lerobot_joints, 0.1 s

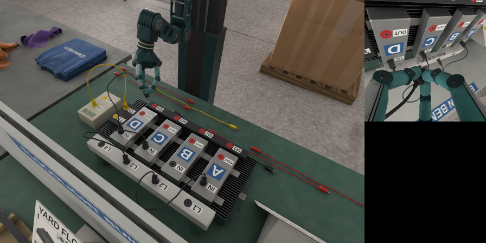R joints -7 -3 132 -6 -109 -56, 441 97 223, 58 52 -63, 15 70 70, 6, tips 0 -16 151, 3 2 150, -13 7 151. Torso joints 811. Base. Camera 918 548 769, -57 -36 -74, -55 83 3
{"j1.pos": -6.6, "j2.pos": -3.4, "j3.pos": 132.2, "j4.pos": -5.6, "j5.pos": -108.9, "j6.pos": -55.8, "grip.pos": 4, "thumb_x.pos": 0.0, "thumb_y.pos": -15.9, "thumb_z.pos": 151.2, "index_x.pos": 2.6, "index_y.pos": 1.5, "index_z.pos": 150.3, "middle_x.pos": -12.7, "middle_y.pos": 7.4, "middle_z.pos": 150.7, "t1.pos": 811.0, "forward.pos": 0.0, "left.pos": 0.0, "turn_left.pos": 0.0}

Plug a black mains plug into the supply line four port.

{"j1.pos": -5.4, "j2.pos": -0.8, "j3.pos": 129.2, "j4.pos": 1.6, "j5.pos": -107.3, "j6.pos": -37.2, "grip.pos": 0, "thumb_x.pos": -1.0, "thumb_y.pos": -0.5, "thumb_z.pos": 143.1, "index_x.pos": -3.4, "index_y.pos": -1.5, "index_z.pos": 147.0, "middle_x.pos": 5.3, "middle_y.pos": -9.6, "middle_z.pos": 135.7, "t1.pos": 811.0, "forward.pos": 0.0, "left.pos": 0.0, "turn_left.pos": 0.0}
